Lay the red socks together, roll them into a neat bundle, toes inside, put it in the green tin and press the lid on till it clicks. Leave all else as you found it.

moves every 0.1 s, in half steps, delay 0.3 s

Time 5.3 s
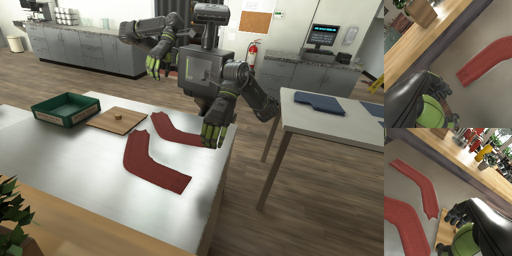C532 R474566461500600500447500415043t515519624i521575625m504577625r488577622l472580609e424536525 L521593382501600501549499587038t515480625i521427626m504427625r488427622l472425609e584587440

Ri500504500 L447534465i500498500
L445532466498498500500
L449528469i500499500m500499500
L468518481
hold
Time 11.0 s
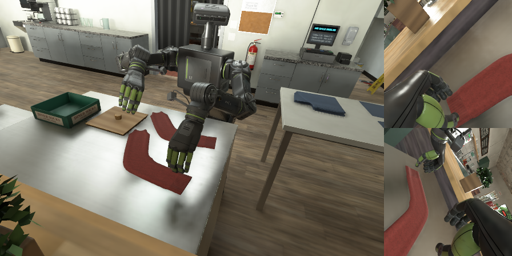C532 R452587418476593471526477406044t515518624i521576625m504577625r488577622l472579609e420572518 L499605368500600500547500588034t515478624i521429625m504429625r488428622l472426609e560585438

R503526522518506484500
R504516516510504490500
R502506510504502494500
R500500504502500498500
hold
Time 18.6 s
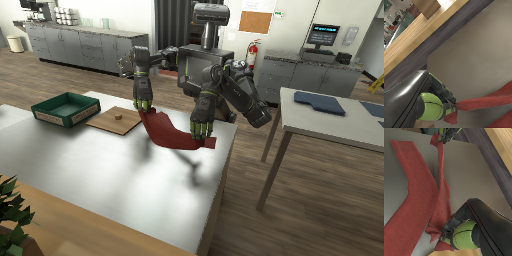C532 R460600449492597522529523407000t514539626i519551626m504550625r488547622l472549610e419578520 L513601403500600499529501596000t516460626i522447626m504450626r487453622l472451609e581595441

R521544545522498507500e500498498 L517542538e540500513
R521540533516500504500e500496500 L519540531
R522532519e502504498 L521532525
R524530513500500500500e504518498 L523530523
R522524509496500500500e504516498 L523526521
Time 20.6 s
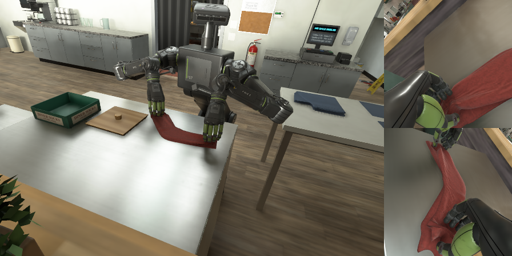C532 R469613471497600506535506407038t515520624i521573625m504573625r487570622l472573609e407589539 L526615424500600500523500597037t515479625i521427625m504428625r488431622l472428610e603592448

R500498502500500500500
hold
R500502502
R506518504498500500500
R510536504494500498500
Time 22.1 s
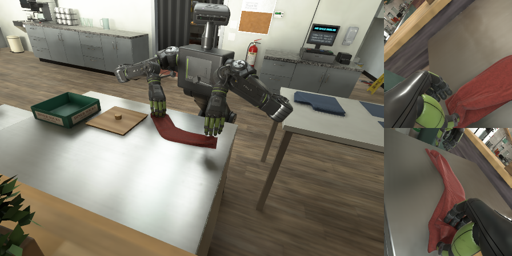C532 R470617473502600493535493406038t515520624i521574625m504573625r487574621l472575609e406596547 L527608424500600500523500597037t515479625i521427625m504428625r488427621l472425609e602590446

Rt500504500i500496500m500495500r500496500l500495500
Rt500504500i500496500m500495500r500496500l500495500
Ri500496500m500495500r500496500l500495500
Rt500504500i500496500m500495500r500496500l500495500
R498504504t500504500i500496500m500495500r500496500l501495500
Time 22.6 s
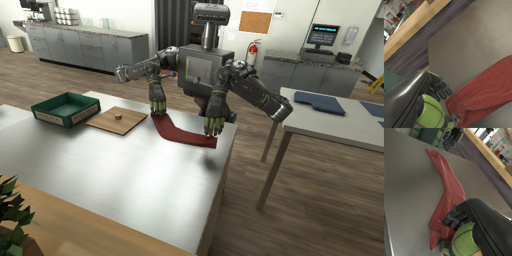C532 R471617472502600493535493406027t515526624i521569625m504568625r487569621l472569609e406596546 L527608424500600500523500597037t515479625i521427625m504428625r488427621l472425609e602590446

Rt500504500i500496500m500495500r500496500l501495500
Rt500504500i500496500m500495500r500496500l500495500
Rt500504500i500496500m500495500r500496500l500495500
Rt500504500i500496500m500495500r500496500l500495500
Rt500505500i500496500m500495500r500495500l500495500
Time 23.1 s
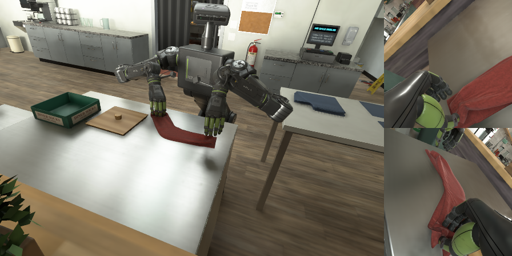C532 R471617472502600493535492406015t515531624i521562625m504561625r487562621l473561609e406596546 L527608424500600500523500597037t515479625i521427625m504428625r488427621l472425609e602590446

Rt500505500i500496500m500495500r500495500l500495500
Rt500506500i500496500m500495500r500495500l500495500
R498504506t500507499i500496500m500499499r500495500l500495500
Ri500495500m500500499r500495500
R500504504502500500500t500503499i500494500r500495500 L500496502
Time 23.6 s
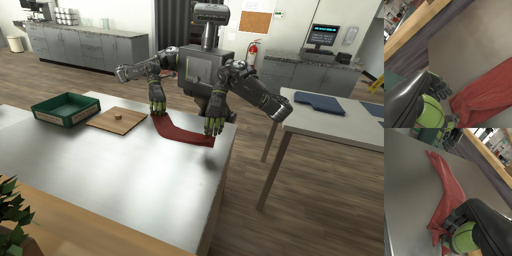C532 R471617472502600493535492407005t515535625i521557625m504555626r487556621l472554609e406596546 L527608424500600500523500597037t515479625i521427625m504428625r488427621l472425609e602590446

R502488494514500504500t500505499i500496499r500497500l501501500 L510468498500502500500e510476498
R504466484530500511500t501515495i499493497m500497499 L526436493500504500500e524450501
R509452474540500515500t502524491i498489495m500494498 L538424491500506500500e534448507
R513450468542500515500t502527489i498486494m501493497 L546426489500508502500e534462513
R517454458544500517500 L558438486500510500500
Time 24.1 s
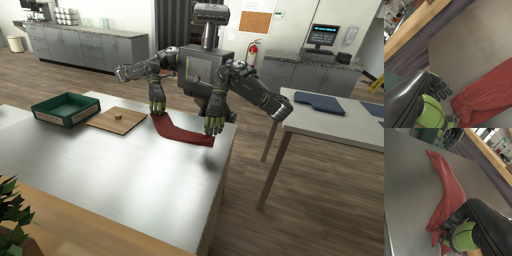C532 R471616472501600497535497406003t515536625i522554626m504555625r487549622l472549609e406594544 L527605424500600500524500597037t515479625i521427625m504428625r488427621l472425609e602588446

R519462449546500517500e577424402 L568450484500512500500
R524480441542500515500l500499500 L575456482500514500500
R524502435534500513500r500499500 L575460482500514500500
R520520443528500511500e581448446 L550472489
R513530454522500509500e573454458
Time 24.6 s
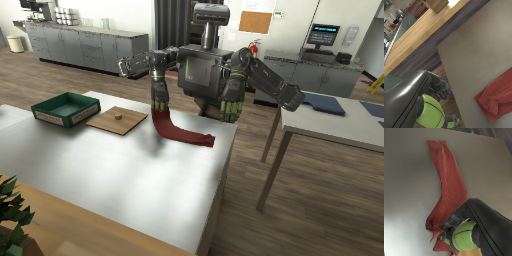C532 R475604461485590540532543415000t515540625i520555626m505553625r487548622l473550609e426573512 L544587419500600500533500594036t515479625i521427625m504428625r488427621l472425609e618576454

R507534462516502506500e567478468 L498496502
R507536468514502506500
R505522480508500504500
R504508494
hold
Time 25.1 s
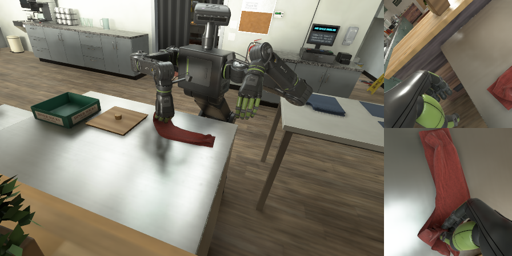C532 R479610449478577560527564428000t515540625i520555626m505553625r487547622l473549609e443565502 L552582417500600500538500593036t515479625i521427625m504428625r488427621l472425609e622575457

L498496504500502500500
hold
L500498502
hold
hold
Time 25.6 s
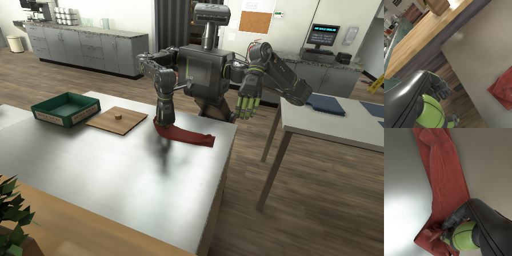C532 R480613446477574563526567430000t515540625i520555626m505553625r487547622l473549609e449566500 L552582417500600500538500592036t515479625i521427625m504428625r488427621l472425609e622574457

R500498504
hold
R500498504
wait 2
R500492500
R502486498t502518493i500491496m500499499r500505501l498505501e514486494
R504480494496500500500t500498498i501506499m499511501r499518502l498512501e510478500
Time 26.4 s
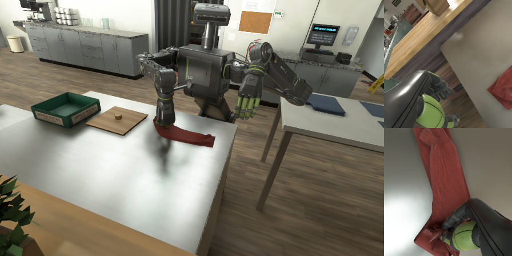C532 R480613446477574563526567430000t515540625i520555626m505553625r487547622l473549609e449566500 L552582417500600500538500592036t515479625i521427625m504428625r488427621l472425609e623574457

R504478490492500498500t500482499i501520500m499517500r499526500l499524500e508478498
R506474482486500494500t500477500i500519499m500515500r500520499e502480502
R507470480476500491500t500479500i500515499m500514500r501509498e484484506
R502468494466500489500t500491500i500505499m500508500r501505499l502508499e443490524
R496468512456500485500i500501500e407494545
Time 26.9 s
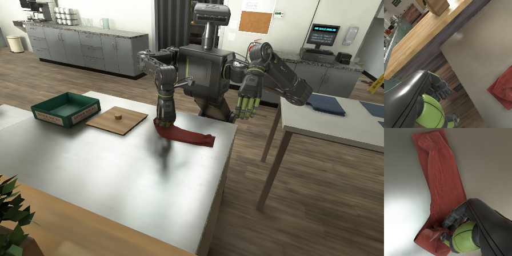C532 R482609444478577560527564428019t515532624i521567626m504566625r486567623l471566610e450561500 L552582417500600500538500592036t515479625i521427625m504428625r488427621l472425609e623574458

R491468522453500481500m500501500r500503500e398498557
R491470524455500481500l500501500
R498482516472500489500t500501500
R502494508
hold
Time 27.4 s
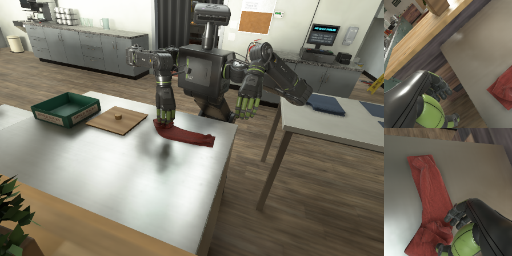C532 R481601442489596527533529410043t515518624i521575625m504576625r487575621l473578609e428560512 L552582417500600500539500592036t515479625i521427625m504428625r488427621l472425609e623574458

hold
hold
R496498504
R492498506 B500501501
R486498510500502500500 B500503504
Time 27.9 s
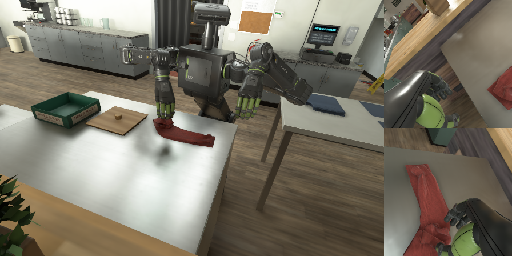C532 R482600443492598520534521408042t515518624i521575625m504576625r487575621l473578609e426560513 L552582416500600500538500592036t515479625i521427625m504428625r488427621l472425609e623574458

R480498513500504500500 B499505508
R472498515500506500500 B499507511
R465498521500506500500 B499510513
R455498524500506500500 B499512516
R450498525500506500500 B499513518
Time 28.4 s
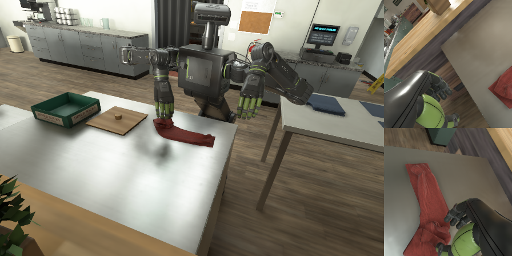C532 R481600444492598520534521408042t515518624i521575625m504576625r487575621l473578609e426560513 L555582416500600500537500593036t515479625i521427625m504428625r488427621l472425609e625574458

R446498528500508500500 B498514520
R441498531500508500500 B498514520
R440498532500508500500e461500544 B498515521
R440498533500508500500e462496546 B498515522
R441498530500508500500 B498515522
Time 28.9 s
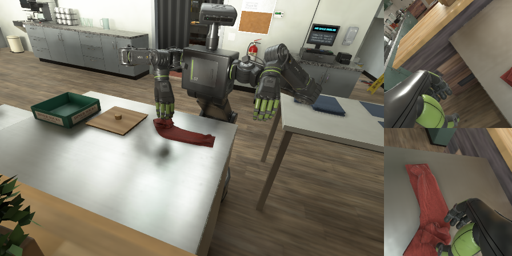C532 R481600443492598519534521408042t515518624i521575625m504576625r487575621l473578609e425562512 L569582415500600500531500595036t515479625i521427625m504428625r488427621l472425609e637574462

R443496530500508500500 B498515521
R447498527500508500500 B499514519
R452498526500508500500 B499512517
R457500522500506500500 B499510515
R463500519500504500500 B499509513
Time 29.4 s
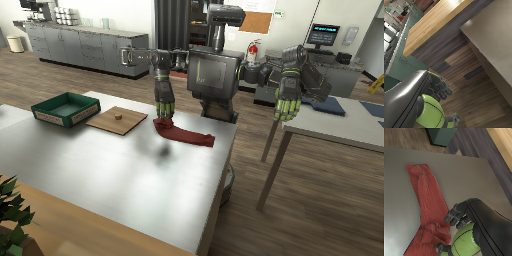C532 R482600443493598519534520408042t515518624i521575625m504576625r487575621l473578609e425562512 L590582416500600500523500597036t515479625i521427625m504428625r488427621l472425609e654574469

R472498516500504500500 B499507510
R481498512 B499505507
R488498507 B500503504
R490498506
R488498507500502500500 B500502502
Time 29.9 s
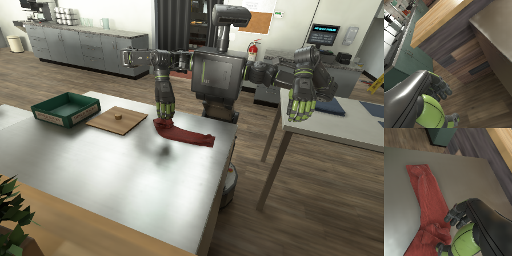C532 R482600443493598519534520408042t515518624i521575625m504576625r487575621l473578609e426563513 L600582417500600500518500598036t515479625i521427625m504428625r488427621l472425609e661574472

R481498512500504500500 B500504505
R477496517500504500500 B501506509
R472496522500504500500 B501509512
R462498525500506500500 B501511514
R457500528500506500500 B501512516
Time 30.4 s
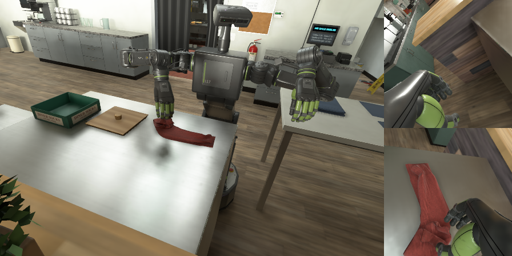C532 R481600444493598519534520408042t515518624i521575625m504576625r487575621l473578609e426564513 L603582418500600500517500599036t515479625i521427625m504428625r488427621l472425609e663574473

R453500532500508500500e478498546 B501513518
R448498534502508501500 B501514520
R444496537500508500500 B502515521
R444496536500508500500 B502515521
R445500536500508500500 B502515520
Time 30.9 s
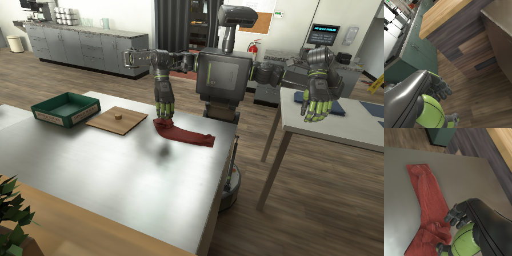C532 R481600444493598519534520408042t515518624i521575625m504576625r487575621l473578609e428565514 L616582418500600500511500599036t515479625i521427625m504428625r488427621l472425609e673574478

R446500535500508500500 B501515520
R446498535500508500500 B501515519
R450496532502508501500 B501513518
R458498528502506501500 B501512516
R463500525500504500500 B501510514
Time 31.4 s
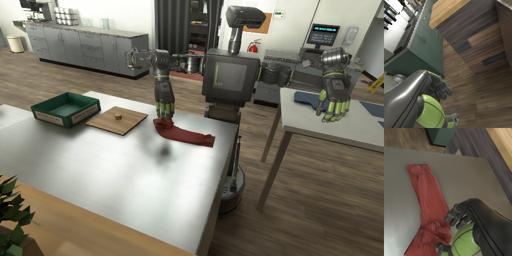C532 R481600444493598519534520408042t515518624i521575625m504576625r487575621l473578609e432567517 L635582421500600500503500600036t515479625i521427625m504428625r488427621l472425609e688574486

R469500521500504500500 B501508512
R475498515500504500500 B501506509
R482498509 B501505506
R491498505
hold
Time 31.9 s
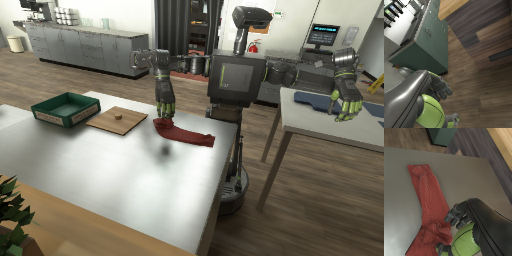C532 R482600444493598519534521408042t515518624i521575625m504576625r487575621l473578609e435568518 L647582423500600500497500600036t515479625i521427625m504428625r488427621l472425609e694574490

hold
hold
hold
hold
hold
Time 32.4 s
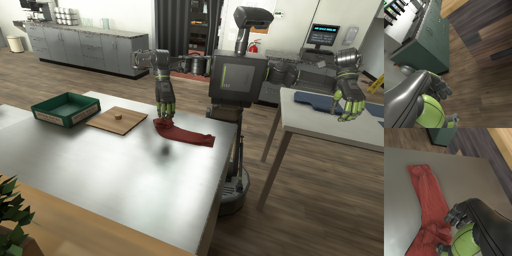C532 R482600444492598519534521408042t515518624i521575625m504576625r487575621l473578609e436568518 L649582424500600500496500600036t515479625i521427625m504428625r488427621l472425609e696574491

E489502
E464506
E430511
E398516
E376520
E368522
